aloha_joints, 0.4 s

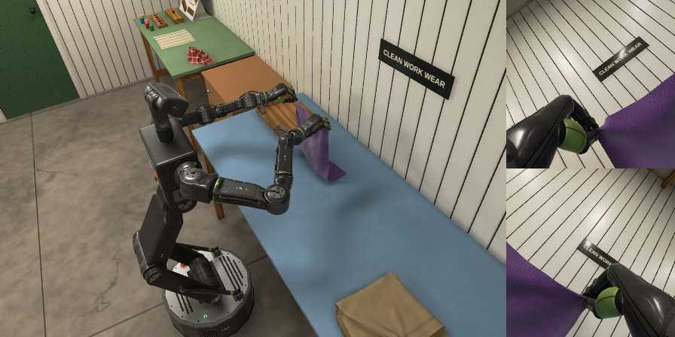R joints 81 42 -78 101 0 -50 81, 674 -136 382, 79 12 -60, 59 8 80, 0, tips 14 40 124, 22 49 125, 3 49 125, -13 47 122, -28 49 110. L joints 59 32 -47 99 2 -48 52, 681 126 380, 79 -12 -60, -59 12 -80, 0, tips 17 -37 124, 21 -50 125, 5 -44 124, -13 -47 122, -28 -49 109. Torso joints 461. Base. Camera -128 -1300 1419, 27 69 -67, 90 -43 -9
[1.036, 0.552, -0.818, 1.730, 0.040, -0.843, 0.899, 0.00, 0.017, -0.037, 0.124, 0.021, -0.050, 0.125, 0.005, -0.044, 0.124, -0.013, -0.047, 0.122, -0.028, -0.049, 0.109, 1.405, 0.740, -1.354, 1.769, -0.002, -0.868, 1.417, 0.00, 0.014, 0.040, 0.124, 0.022, 0.049, 0.125, 0.003, 0.049, 0.125, -0.013, 0.047, 0.122, -0.028, 0.049, 0.110, 0.461, 0.000, 0.000, 0.000]

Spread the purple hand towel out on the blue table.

[0.924, 0.615, -0.830, 1.875, -0.011, -0.892, 0.953, 0.00, 0.019, -0.065, 0.110, 0.019, -0.031, 0.116, 0.005, -0.039, 0.120, -0.013, -0.047, 0.122, -0.028, -0.049, 0.109, 1.308, 0.802, -1.356, 1.913, -0.071, -0.932, 1.453, 0.00, 0.019, 0.071, 0.108, 0.019, 0.031, 0.116, 0.005, 0.040, 0.120, -0.013, 0.047, 0.122, -0.028, 0.049, 0.110, 0.461, 0.000, 0.000, 0.000]
